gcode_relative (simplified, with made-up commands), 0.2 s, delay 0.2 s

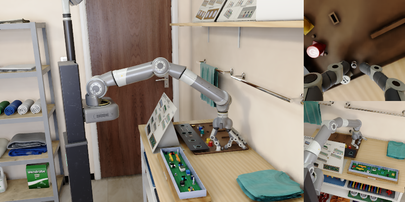R 709 -328 33, 1 -2 -100, 76 -65 2, 19, tips 0 -22 176, 30 124 157, 0 21 179, -30 123 158. Base. Camera -190 -1717 738, 31 92 -26, 94 -33 -4

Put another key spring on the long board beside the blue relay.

G91 G1 X0.0 Y0.0 Z0.0 A0.0 B0.1 C-0.5 S19.6
